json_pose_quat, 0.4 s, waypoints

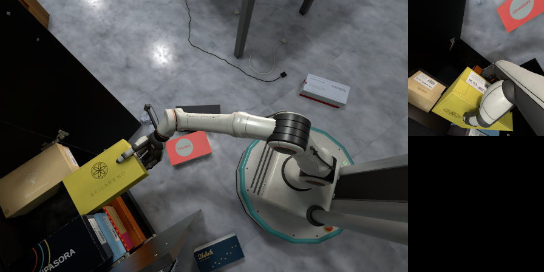R 786 261 554, 52 85 0, 1 0 -100, 80, tips 21 13 177, 30 114 178, 5 115 178, -18 115 173, -39 122 156. Base. Camera 405 249 1468, 13 -22 -97, -92 -38 -3
{"arm": {"position": [0.786, 0.261, 0.554], "rotation": [0.680, -0.682, 0.187, -0.194], "gripper": 0.080, "thumb": [0.021, 0.013, 0.177], "index": [0.030, 0.114, 0.178], "middle": [0.005, 0.115, 0.178], "ring": [-0.018, 0.115, 0.173], "little": [-0.039, 0.122, 0.156]}, "base": [0.000, 0.000, 0.000]}

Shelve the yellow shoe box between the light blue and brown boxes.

{"arm": {"position": [0.848, 0.360, 0.548], "rotation": [0.685, -0.677, 0.187, -0.195], "gripper": 0.065, "thumb": [0.022, 0.055, 0.170], "index": [0.030, 0.090, 0.174], "middle": [0.006, 0.101, 0.175], "ring": [-0.017, 0.108, 0.172]}}
